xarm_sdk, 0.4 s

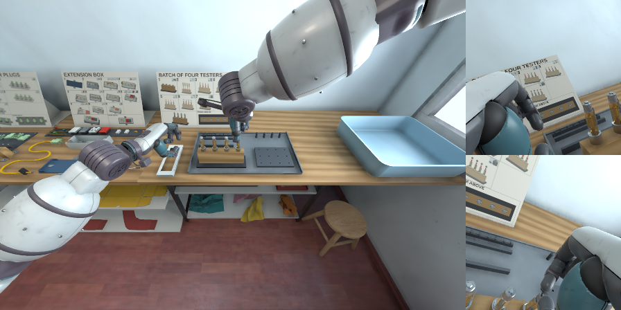R 720 -25 156, 1 2 -100, 93 -36 0, 1, tips 22 41 134, 27 69 136, 9 56 78. L 703 217 134, 45 -39 -80, -85 7 -51, 10, tips 24 -36 133, 26 -80 135, 9 -54 93. Base. Head 0 45. Camera 231 0 544, 71 0 -71, 0 -100 0
right.set_servo_cartesian([720.2, -24.5, 156.1, -179.8, -1.3, 69.1])
right.set_gripper_position(6)
right.move_thumb(22.1, 41.3, 134.1)
right.move_index(27.3, 68.7, 135.5)
right.move_middle(8.6, 56.3, 78.3)
left.set_servo_cartesian([702.9, 217.2, 133.9, -147.3, -17.7, -105.7])
left.set_gripper_position(75)
left.move_thumb(24.1, -36.5, 133.1)
left.move_index(25.9, -80.2, 135.1)
left.move_middle(8.9, -54.4, 92.8)
base.move(0.0, 0.0, 0.0)
head.move(0.0, 45.0)

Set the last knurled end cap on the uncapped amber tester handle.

right.set_servo_cartesian([716.3, -25.0, 155.8, -180.5, -0.5, 19.6])
right.set_gripper_position(0)
right.move_thumb(24.4, 49.5, 130.6)
right.move_index(28.3, 61.7, 131.6)
right.move_middle(8.7, 56.3, 78.2)
left.set_gripper_position(76)
left.move_thumb(24.1, -36.2, 133.4)
left.move_index(25.6, -80.2, 135.0)
left.move_middle(8.9, -54.5, 93.0)
base.move(0.1, 0.0, 0.0)
